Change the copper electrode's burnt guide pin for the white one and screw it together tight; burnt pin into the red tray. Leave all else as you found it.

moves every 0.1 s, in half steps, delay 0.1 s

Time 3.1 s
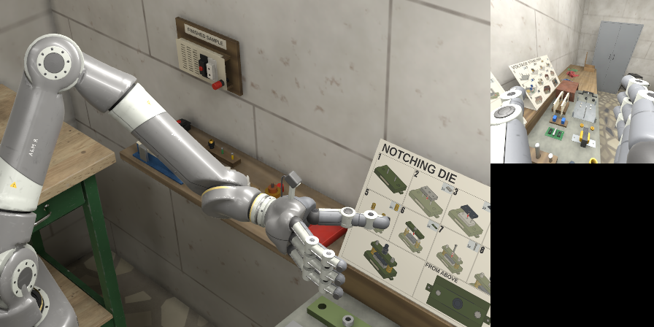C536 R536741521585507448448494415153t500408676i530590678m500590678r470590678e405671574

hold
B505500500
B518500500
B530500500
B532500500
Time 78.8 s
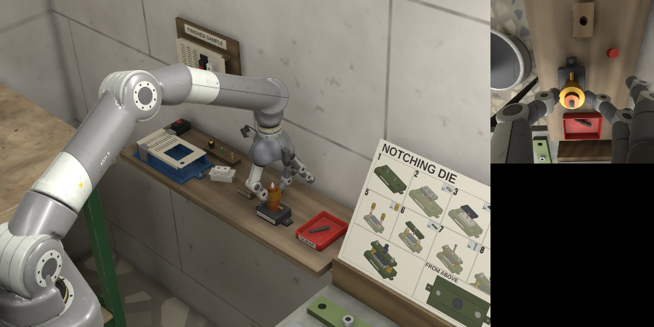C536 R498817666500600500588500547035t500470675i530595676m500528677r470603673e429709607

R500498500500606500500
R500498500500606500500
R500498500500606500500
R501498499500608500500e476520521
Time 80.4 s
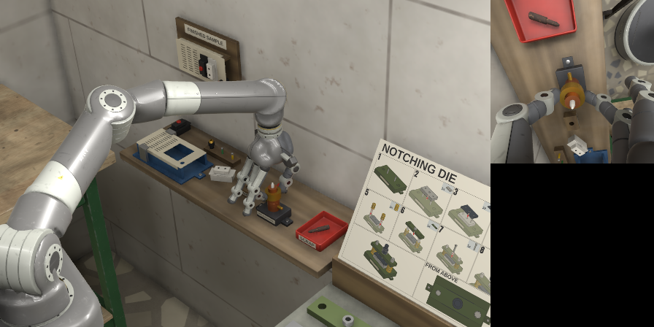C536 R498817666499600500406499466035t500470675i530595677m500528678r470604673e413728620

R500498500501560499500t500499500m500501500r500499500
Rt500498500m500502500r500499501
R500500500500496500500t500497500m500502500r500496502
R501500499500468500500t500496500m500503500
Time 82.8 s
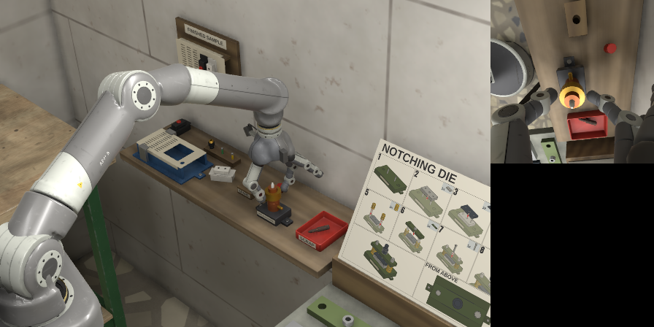C536 R498817666500600500570500572049t500463676i530624657m500535678r470624657e430708606

R500498497500396500500
R501500499500394500500
R500500500500394500500
R500500500500394500500
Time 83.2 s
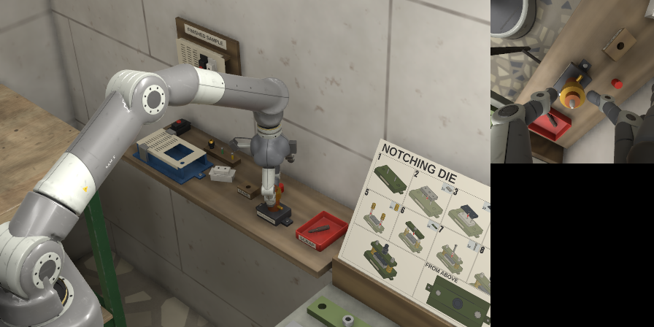C536 R498817666500600500506500600049t500463676i530624657m500535678r470624657e434707602

R500500500500394500500
R501498499500394500500
R500498500500394500500e516500487
R500500500500394500500
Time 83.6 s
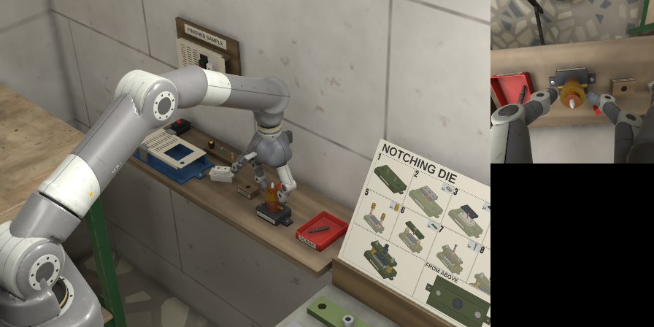C536 R498817666500600500424500565049t500463676i530624657m500535678r470624657e440706597

R500500500500394500500
R501500499500394500500
R499500499500398500500t500504500m500496500
R499500499500416500500m500495500
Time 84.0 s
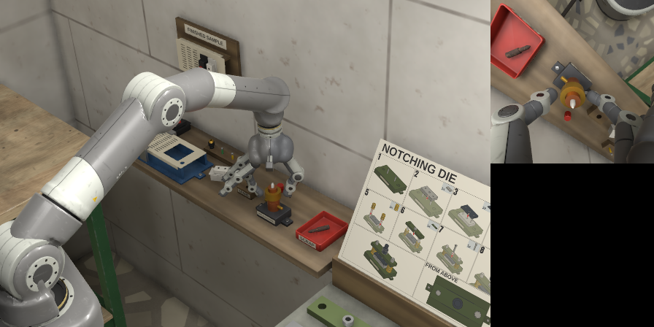C536 R498817666500600500401500490048t500463676i530624657m500535678r470624657e444706594

R500500500500440500500t500505500m500495500
R500500500500468500500t500505500m500495500
Rt500500501m500499500
R500500500t500510497i500497503m500483495r500497503
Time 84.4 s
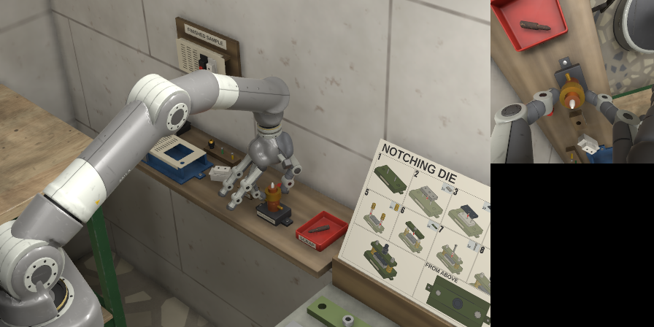C536 R498817666500600500408500462040t500467676i530624657m500530678r470624657e446706592

Rt500521493i500494505m500468487r500494505
Rt500525490i500493506m500462483r500493506
Rt500522492i500492506m500467486r500492506
R500498500500512500500t500520493i500492506m500469488r500492506
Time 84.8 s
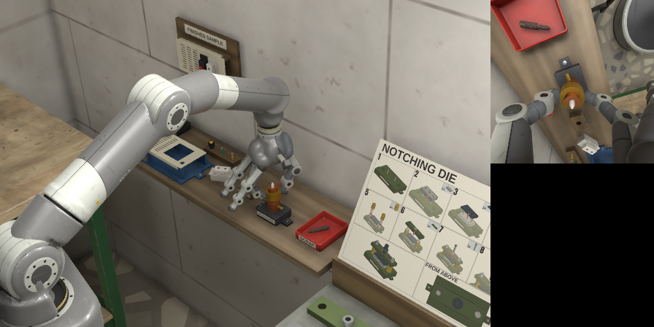C536 R498817666500600500407500463035t500470675i530618662m500528677r470618662e446707592

R500498500500534500500t500519494i500492506m500470489r500492506
R500498500500562500500i500492505m500471489r500492505
R500498500500588500500t500518494i500492505r500492505
R500498500500602500500i500492505m500472490r500492505
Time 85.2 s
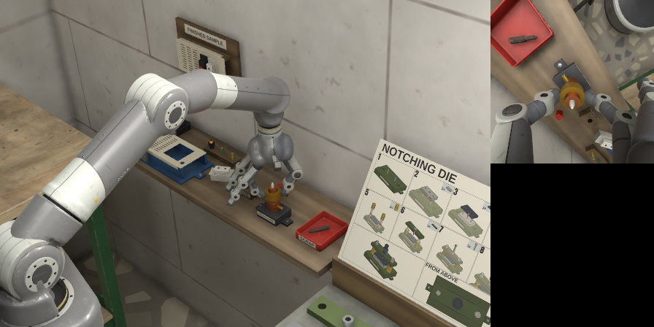C536 R498817666499600500400499506035t500470675i530607670m500528677r470607670e444706594

R501498499500608500500t500518495i500492505r500492505e473496521
R500498500499608499500i500492504r500491504
R500498500499608499500t500517495m500472490r500494503
R500500500500608500500t500516495i500496502m500474491r500495502
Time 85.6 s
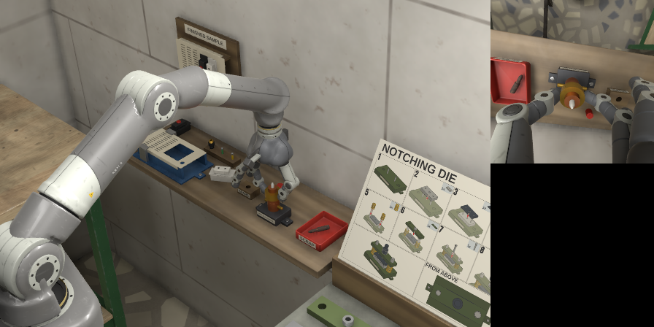C536 R498817666500600500437500578035t500470675i530598675m500528678r470597675e439706599

R501500499500606500500t500516495i500497501m500475491
R501500499500608500500t500515495m500477492
R501500499500608500500t500514496
R501500499500606500500m500478493
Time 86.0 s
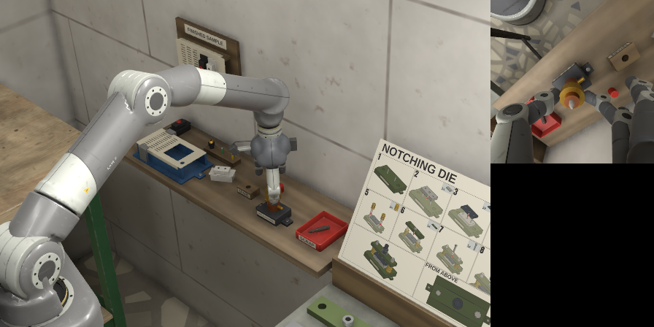C536 R498817666500600500515500599035t500470675i530595676m500528678r470595676e434707602

R500500500500606500500
R500500500500608500500m500479493
R501500499500608500500
R501500499500608500500t500521493i500502499m500468487r500502499e473514524
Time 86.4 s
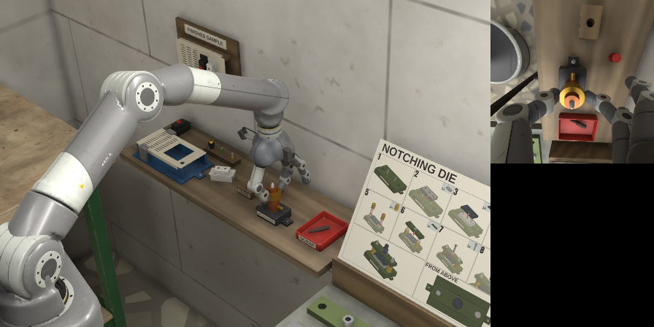C536 R498817666500600501583500556035t500469675i530595676m500528678r470595676e430709606

R500500500500606500500t500529489m500457480
R500500500500606500500t500529488i500501500m500457479r500501500
R499500499499608501500t500530488i500499500m500456479r500499501
R500498500499608501500
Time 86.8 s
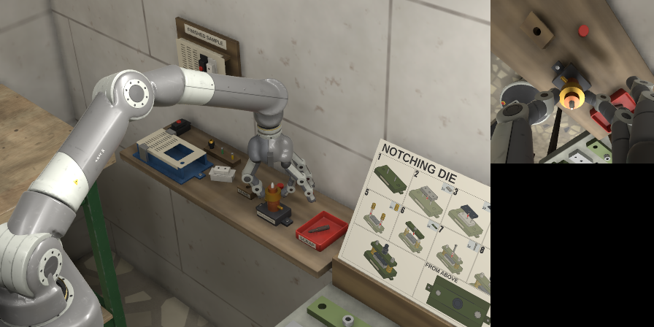C536 R498817666500600500597500477034t500470675i530596676m500527677r470596676e424712611

R500498500500606500500i500499501
R500498500500606500500
R500500500500608500500
R500498500500608500500
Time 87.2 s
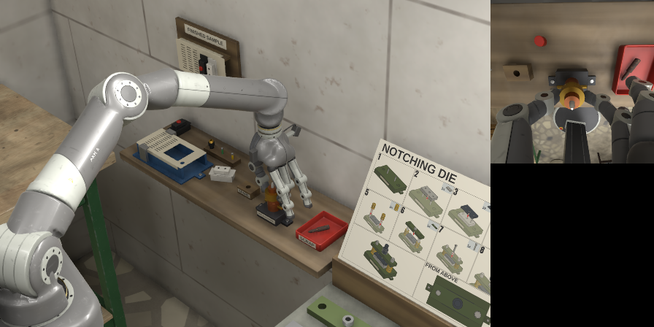C536 R498817666500600500558500419034t500470675i530595676m500527677r470595676e421715613

R500498500500606500500e477526517
R500500500500602500500
R500500500500594500500
R500498500500586500500
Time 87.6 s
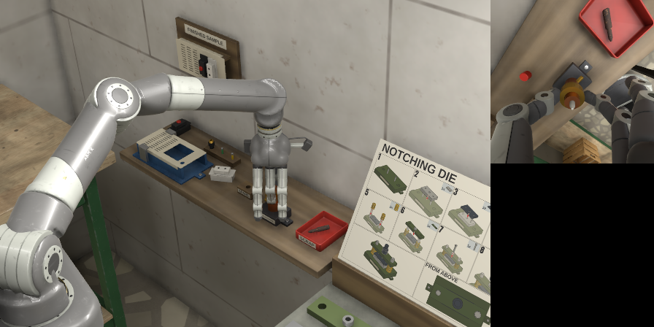C536 R498817666500600500475500403034t500470675i530595676m500527678r470595676e416722617

R500498500500580500500
R500498500501576499500
R500498500501572499500
R500498500500568500500
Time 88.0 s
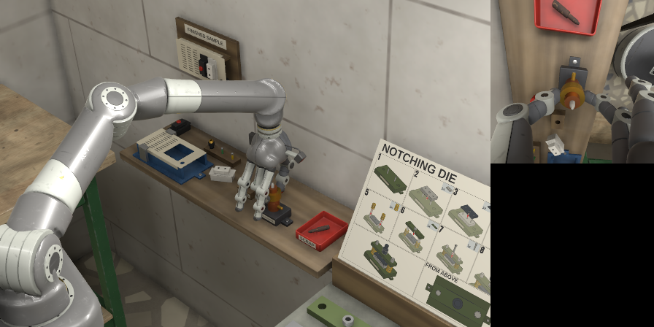C536 R498817666500600500430500429034t500470675i530595676m500527677r470595676e414725619

R503498497500566500500
R503498497501564499500
R503498497501562499500e489520508
R503498492500552500500t500515495m500477492
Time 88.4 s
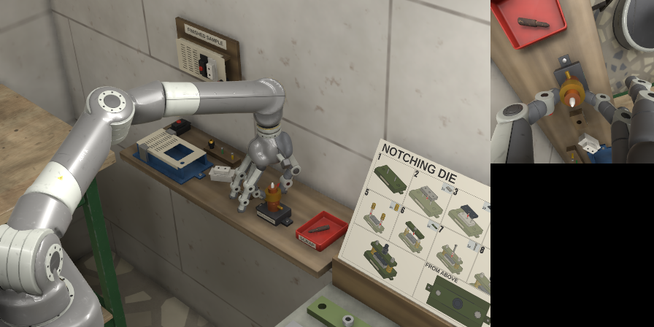C536 R498817667500600500404500473033t500470675i530595676m500526678r470595676e412729621

R503498489500540500500t500499500m500501500
R504500487499528499500t500499500m500502500
R504500487499514499500t500498500m500504500
Rt500497500m500503500
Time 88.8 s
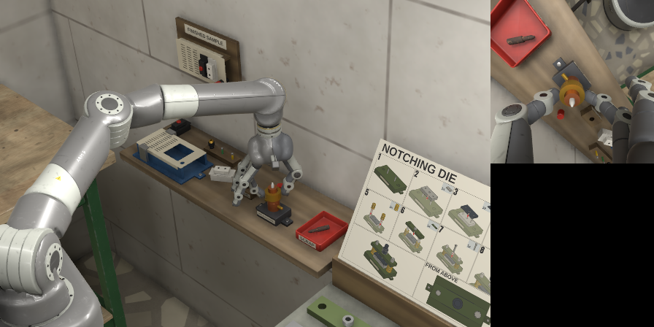C536 R498817666500600500400500494040t500468676i530595676m500530678r470595676e412731621

Rt500492500i500508496m500507500r500508496
R499500499t500490500i500517491m500511500r500517491
Ri500517490m500509500r500518489
Ri500514490m500504500r500515490
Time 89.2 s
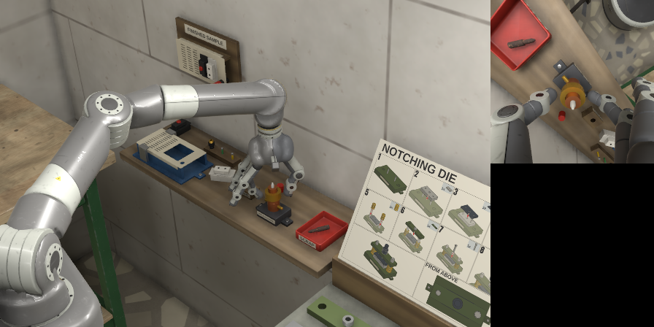C536 R498817666500600500400500494055t500460676i530607671m500539678r470607670e412731621

Rt500495500i500510492m500503500r500511491
R500498500t500488500i500511491m500511500r500510492
R500492500t500487500i500508493m500512500r500507494
R500472500i500505496
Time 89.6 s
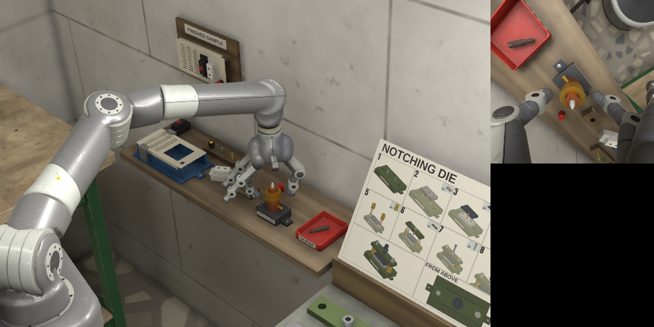C536 R498817666500600500400500494072t500452676i530621660m500547678r470622660e412731621

R500452500t500495500i500503498
R500436497r500501499
R497426494501498499500
R489414486504492496500
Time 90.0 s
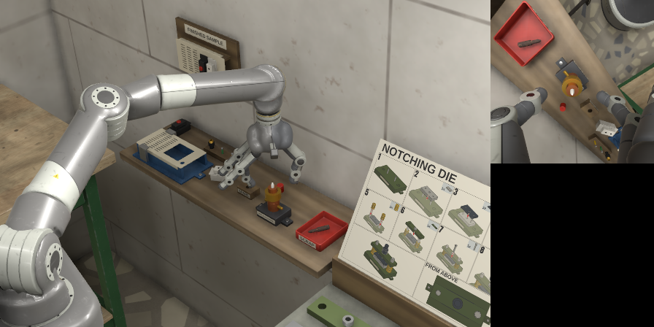C536 R498804665501600501400501493084t500445676i530625657m500553678r470624657e410723620

R478408474509484492500
R468418461513476487500
R459432453514472483500e403418478
R455444446516468479500e397418469
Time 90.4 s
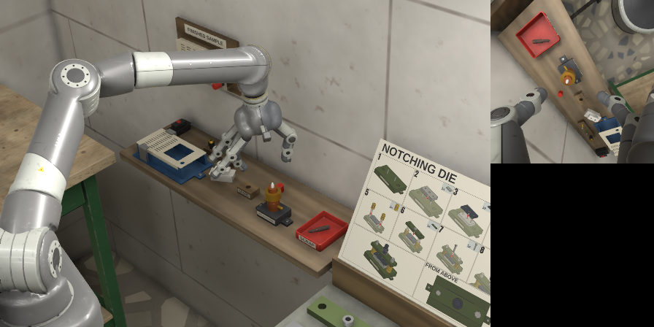C536 R492786658509599511403512477084t500445676i530625657m500553678r470624657e393705616

R452454443516466476500e400416455
R457466447513470479500e420428453
R468478459509478483500
R482488476504486490500
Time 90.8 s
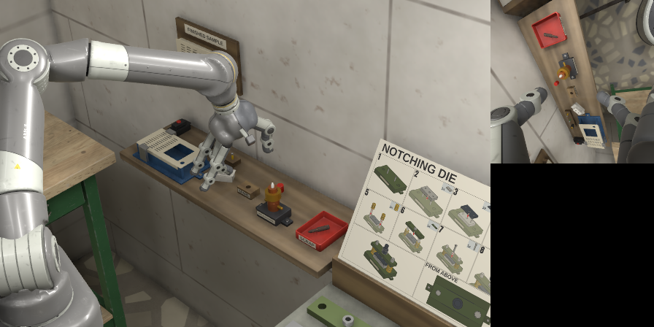C536 R483778647521594525414530459085t500445676i530625657m500553678r470625657e375689607

hold
hold
hold
R500500500500500500500
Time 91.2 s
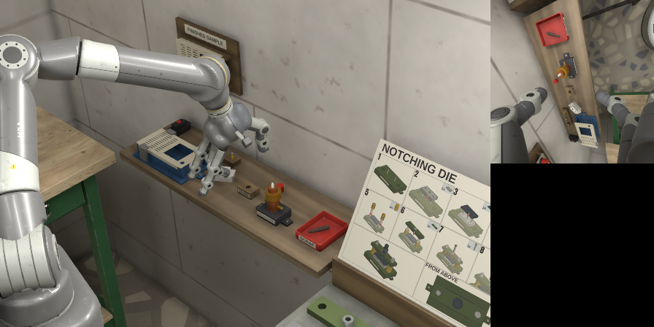C536 R482777646522594526416532457085t500445676i530625657m500553678r470625657e374687605

hold
hold
hold
hold
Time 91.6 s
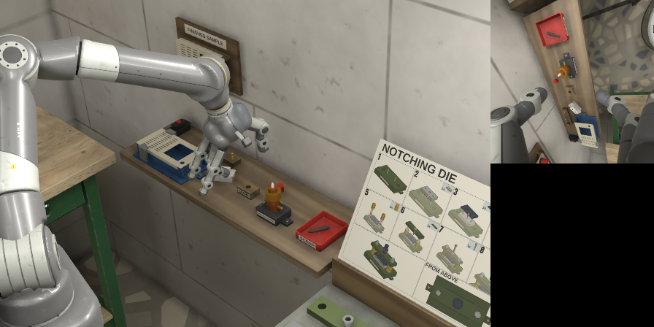C536 R482777646522594526416532457085t500445676i530625657m500553678r470625657e374687605

hold
hold
hold
hold
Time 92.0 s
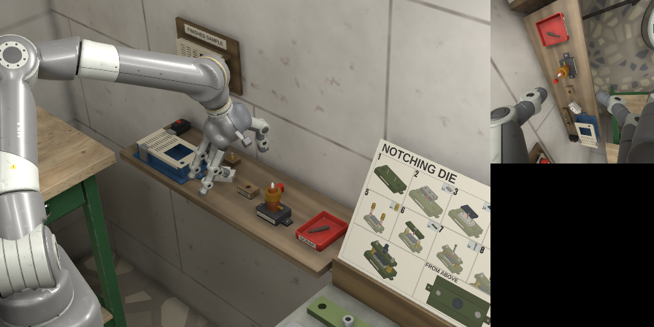C536 R482777646522594526416532457085t500445676i530625657m500553678r470625657e374687605

hold
hold
hold
hold
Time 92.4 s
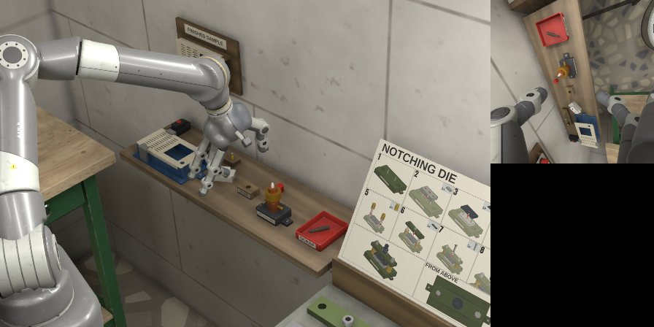C536 R482777646522594526416532457085t500445676i530625657m500553678r470625657e374687605

done
